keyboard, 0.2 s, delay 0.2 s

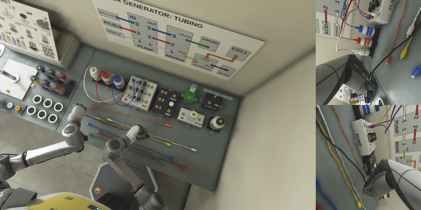R -68 1148 98, 64 75 -17, 26 -1 96, 1, tips 16 37 135, 17 60 136, 7 49 67, -11 46 60. L -466 1119 236, -59 75 29, -43 1 -90, 0, tips 17 -39 135, 17 -61 136, 7 -49 68, -11 -47 60. Base. Camera 1231, 0 97 23, 100 0 0

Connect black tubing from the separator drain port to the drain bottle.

R> d1 r9 w22 i3 q1 j7 x1 L> d16 r30 w4 k2 e1 l7 thumb 1 -3 -2 index 1 3 -2
